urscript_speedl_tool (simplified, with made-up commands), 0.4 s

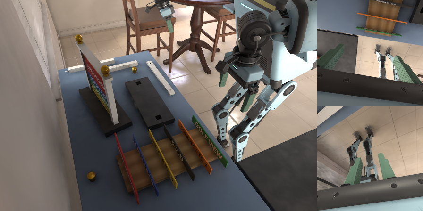R 66 531 1143, 32 95 -2, -15 7 99, 36. L 228 442 501, 0 100 0, -34 0 94, 110. Base. Camera 761, 0 70 72, 100 0 0

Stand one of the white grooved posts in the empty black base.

right: speedl(in_tool([0.017, 0.111, 0.020, 0.06, -0.22, 0.12]), a=5)
right: rq_move(172)
left: speedl(in_tool([0.000, 0.000, 0.000, 0.00, 0.00, 0.00]), a=5)
left: rq_move(0)
set_base([0.000, 0.000, 0.000])
